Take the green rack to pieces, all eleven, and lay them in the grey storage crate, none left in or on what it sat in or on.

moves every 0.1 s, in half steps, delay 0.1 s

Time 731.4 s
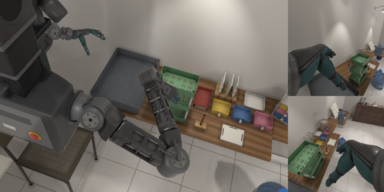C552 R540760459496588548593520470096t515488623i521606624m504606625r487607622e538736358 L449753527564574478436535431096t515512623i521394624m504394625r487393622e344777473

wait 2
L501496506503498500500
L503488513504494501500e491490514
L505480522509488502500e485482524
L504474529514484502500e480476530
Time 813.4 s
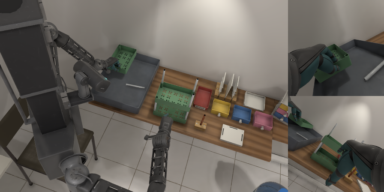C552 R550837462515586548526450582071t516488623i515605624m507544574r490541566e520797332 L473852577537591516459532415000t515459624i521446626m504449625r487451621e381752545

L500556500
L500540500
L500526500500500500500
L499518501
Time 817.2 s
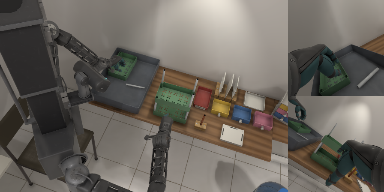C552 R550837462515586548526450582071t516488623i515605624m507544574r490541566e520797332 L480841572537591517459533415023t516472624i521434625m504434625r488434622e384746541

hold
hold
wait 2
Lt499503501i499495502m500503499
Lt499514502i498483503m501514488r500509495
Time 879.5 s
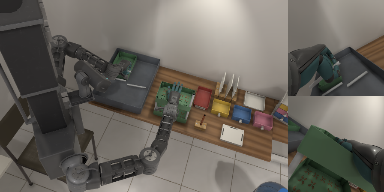C552 R566848516515585551528447580030t555604575i527644597m504653602r482645598e521805389 L492835556524593528469535412000t519465606i519445608m506455563r490457556e389788558

L449590528514490514500e496524501
L455588525511492514500e500528503
L467584515508494511500
L477582505
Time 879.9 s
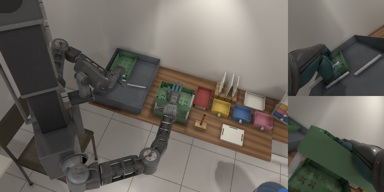C552 R566848516515585551528447580030t555604575i527644597m505653602r482645597e521805389 L482854564511591539470541414000t519465606i519445608m506455563r490457556e387794558

L487572498
L493564496500500500500e520520500
L496548496
L494532494t500487493i502512492
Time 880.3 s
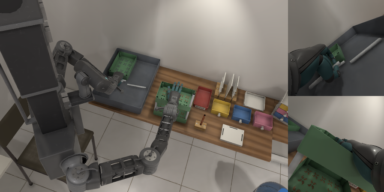C552 R566848516515585551528447580030t555604575i527644597m505653602r482645597e521805389 L479870565509591541471542414000t519465606i519445608m506455563r490457556e393799559

L492516497t500495498i501505498
Lt500501500i499499500
L493502496t501504501i498497500
Lt501505500i499495499
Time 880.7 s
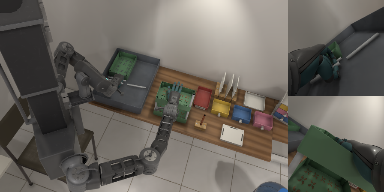C552 R566848516515585551528447580030t555604575i527644597m505653602r482645597e521805389 L479873565509591541471542414001t518466607i519444608m506455563r490457556e393799559

Lt500506501i499492500m500501504r500501504
Lt499503500m500501507r500502506
Lm500502507r500503507
Lt499500499m500500506r500501505
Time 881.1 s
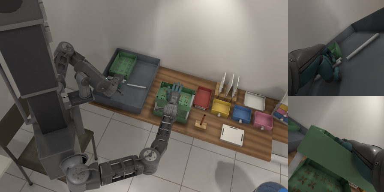C552 R566848516515585551528447580030t555604575i527643597m505653602r482645597e521805389 L480873565509591541471542414009t518471607i518437608m506456567r490459559e393799559

Rr500494505 Lm500500504r500500504
Lm500499503
Rr500494505
Rr500493506 Lr500500501
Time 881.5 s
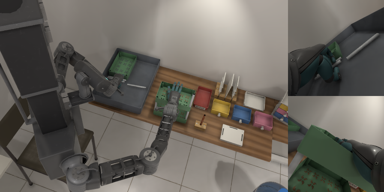C552 R566848516515585551528447580030t555604575i527644597m505653602r482644598e521805389 L479873565509591541471542414009t518471606i518435608m506457573r490460565e393799559

Rr500495506
Rr500495505
Rr500496505
Rr500494506 L492502494
hold
L493502496
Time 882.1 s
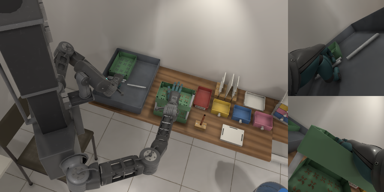C552 R566848516515585551528447580030t555604575i527644597m505653602r482644598e521805389 L479873565509591541471542414010t517471606i518435608m506456574r490460566e393799559

hold
Rr500495506
L494496494t500502500i500498499
L497482491496504499500
Rr500496505 L503460489490506493500i500498500
L510432485485510487500
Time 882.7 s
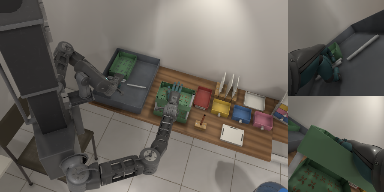C552 R566848516515585551528447580030t555604575i527643597m505653602r482644598e521805389 L480869564511591539470541414012t517472606i518434607m506456574r490460566e389798558

L517414480479514484500
L526408475476516481500
L536412471475516480500
L546420464475518480500
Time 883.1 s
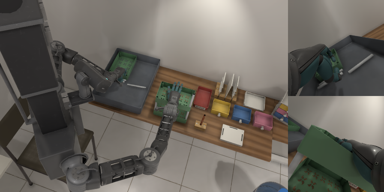C552 R566848516515585551528447580030t555604575i527644597m505653602r482646597e521805389 L485853561524594525466532412013t517473606i518433608m506456574r490460566e381796557

Ri500490509 L553428459476518479500
L558432457475518477500
Ri500491509 L561436457473518479500e523480503
Ri499490510 L561436457473518479500e528478503
